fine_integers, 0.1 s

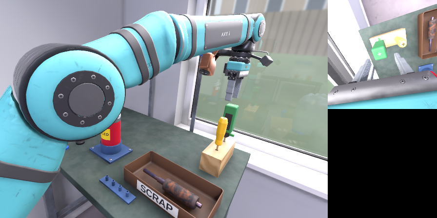R 933 205 1040, 0 0 -100, -93 -36 0, 64. Camera 415 -178 1168, 49 81 -32, 87 -49 9
93255,20458,104022,25868,-17824,0,6401

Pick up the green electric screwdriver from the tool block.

94123,19973,103983,26322,-17177,129,6401
